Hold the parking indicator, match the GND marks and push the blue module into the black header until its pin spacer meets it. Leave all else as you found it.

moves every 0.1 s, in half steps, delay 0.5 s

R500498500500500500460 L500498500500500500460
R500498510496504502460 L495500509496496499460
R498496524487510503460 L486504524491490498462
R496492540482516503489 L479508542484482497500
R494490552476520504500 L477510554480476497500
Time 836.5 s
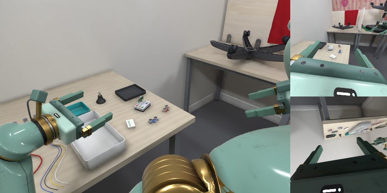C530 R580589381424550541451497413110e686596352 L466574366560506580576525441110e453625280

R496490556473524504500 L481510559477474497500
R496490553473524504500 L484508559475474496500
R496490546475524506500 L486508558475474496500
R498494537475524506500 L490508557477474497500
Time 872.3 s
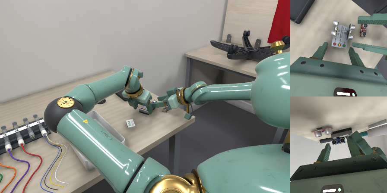C530 R511619439423544546449500414054e617584385 L495625431522591536585500448068e450570349

R508490493 L497482495
L500494497
hold
R501498498
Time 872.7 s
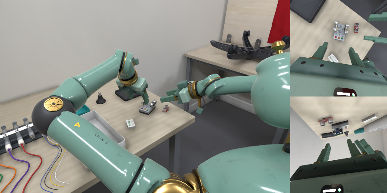C530 R520608434423544547448500414054e629576384 L492608424522590536585500448068e448565341

hold
hold
hold
hold
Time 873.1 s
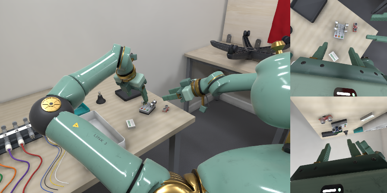C530 R522606433423544546449500414054e632574384 L491604423522591536585500448068e448564340

hold
hold
hold
hold
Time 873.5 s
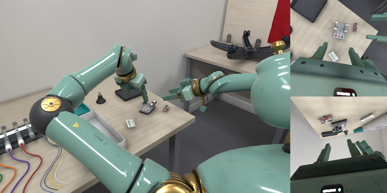C530 R522606433423544546449500414054e632574384 L491604423522591536585500448068e448564340

hold
hold
hold
hold
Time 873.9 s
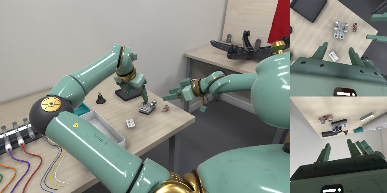C530 R522606433423544546449500414054e632574384 L491604423522591536585500448068e448564340

done
